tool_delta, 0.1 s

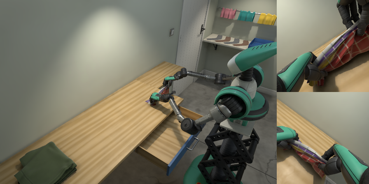R 258 971 1522, -19 98 -5, -86 -15 49, 1, tips 16 36 124, 20 53 126, 4 52 125, -13 48 122, -27 49 109. L 148 1042 1419, -21 91 36, 68 40 -61, 1, tips 15 -37 126, 23 -53 126, 4 -54 127, -13 -49 122, -27 -49 110. Base. Camera 1924, 1 56 83, 100 -1 0

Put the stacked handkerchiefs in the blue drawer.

R500500500500500500499t503529487i499480492m500492496r500499499l500500500 L500500497498500500499t503465484i497519491m501511494r501502499l500499500 B500500500
